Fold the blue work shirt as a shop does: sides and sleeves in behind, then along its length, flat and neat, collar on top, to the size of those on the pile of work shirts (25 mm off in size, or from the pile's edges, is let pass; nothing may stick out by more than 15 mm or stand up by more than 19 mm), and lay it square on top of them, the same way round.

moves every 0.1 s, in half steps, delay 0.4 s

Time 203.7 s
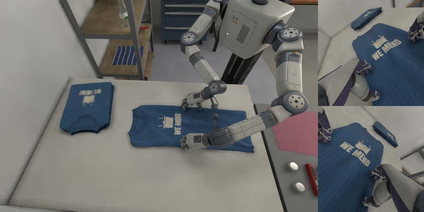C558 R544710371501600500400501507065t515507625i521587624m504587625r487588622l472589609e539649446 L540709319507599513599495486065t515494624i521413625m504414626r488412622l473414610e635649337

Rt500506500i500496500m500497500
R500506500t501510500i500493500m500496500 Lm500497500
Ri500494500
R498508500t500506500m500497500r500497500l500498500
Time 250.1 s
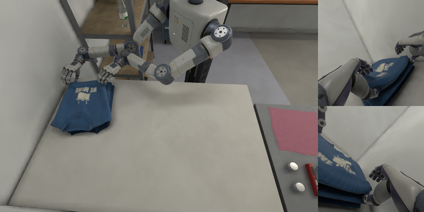C558 R353695415472570435485430430052t515513625i521581625m504581625r488581622l472583609e445679483 L405693416447571454533567567052t515487624i521420625m504419625r487419622l472417609e504668403

R498490512517502495500t500502500e491498516 L497500524514502493500
R499490504515502497500e488498518 L498498520514502493500
R500478500515502497500e486492518 L500490512514500491500e492488498
R500466498513502497500e482488517 L501480506514498491500e489476496
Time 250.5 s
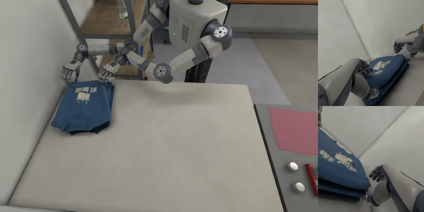C558 R353696418473577443483438424054t515512624i521581625m504581625r488581622l472583609e445680485 L405694421449576459535562570052t515487624i521420625m504419625r487419622l472417609e503668405

R500452500513502497500 L501462504514496491500e482458490
R500448498513502497500 L501448504515496489500e476442487
R500448498511502498500 L502442500513494488500e478438487
R501450496509502498500 L504442499513494488500e480442490
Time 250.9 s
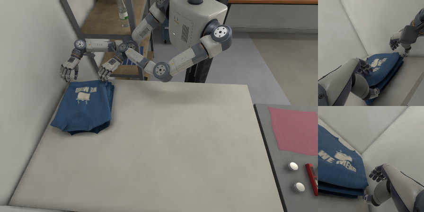C558 R353692420474584453480447417053t515513625i521581625m504581625r488581622l472583609e443679488 L405693424454583468539552576052t515487624i521420625m504419625r487419622l472417609e502667406

R504452493507502495500 L507446497511494488500e486446489
R504452489507502495500 L509448494511494488500e488446487
R507456487507502497500 L514450491510494490500e491448484
R507458485505502497500 L517456489510494490500e496450481
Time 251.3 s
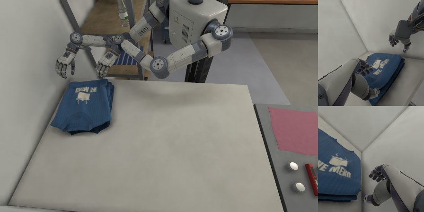C558 R353680420476589461477456413053t515513625i521581625m504581625r488581622l472583609e439674489 L406681425463590476540539583052t515487624i521420625m504419625r487419622l472417609e497653403

R508460483505502497500 L515458489508496489500e498450481
R507464485505504497500 L515462487508496491500e500454480
R507468485 L515468487507496493500e500456482
R507472485502502498500 L515472489506496493500e501460486
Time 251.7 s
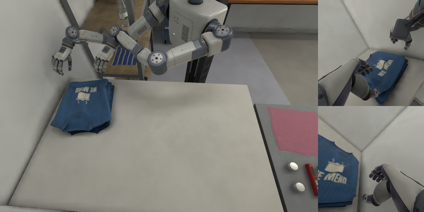C558 R354672418477591465475460412053t515513625i521581625m504581625r488581622l472583609e437670487 L408672424470593481539531587052t515487624i521420625m504419625r487419622l472417609e495645401

R505478487504502499500 L512476490506498493500e503468486
R504482489 L512478490505498495500e500472490
R504484491502500498500 L510482492503498496500e502474490
R504488493 L507486493503498496500e504480491
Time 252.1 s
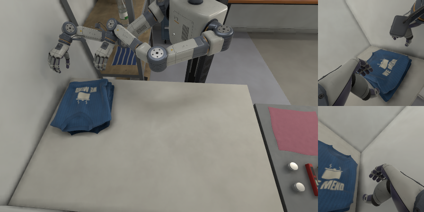C558 R356664414478592468472463411053t515513625i521581625m504581625r488581622l472583609e435665484 L412664422476596485538523590052t515487624i521420625m504419625r487419622l472417609e495635397

R503490495e502494498 L505490495e504482493
R503492495500500498500e495492505 L505492495502498498500e503482495
Re494494507
L500498500500500498500
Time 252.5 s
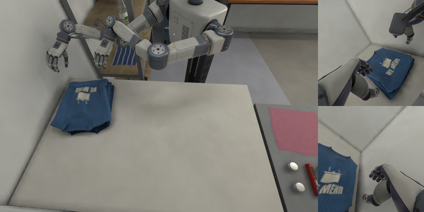C558 R357660412479593471471465411053t515513625i521581625m504581625r488581622l472583609e434662482 L414660420479597488537519591052t515487624i521420625m504419625r487419622l472417609e496628394

L500500500
R500500500
R500500500
R500504502498500502500
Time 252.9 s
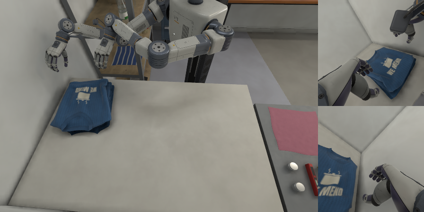C558 R357659411480594471471466411053t515513625i521581625m504581625r488581622l472583609e434660482 L415659419481598489537518591052t515487624i521420625m504419625r487419622l472417609e496625393

R501512506493496503500e508518502
R501524515485492503500e516532499
R501534527479490504500e524546501
R498544538476492507500e530554504
R494552552476494509500e533556507
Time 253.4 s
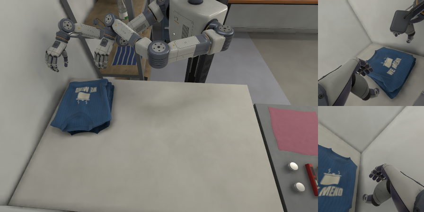C558 R357660411479593470471465411053t515513625i521581625m504581625r488581622l472583609e434662482 L415659419481598489537518591052t515487624i521420625m504419625r487419622l472417609e496625393

R492554558478498510500e535554507
R493550554482502509500e531546506
R494536542486504507500e524532505
R498518522e512514502
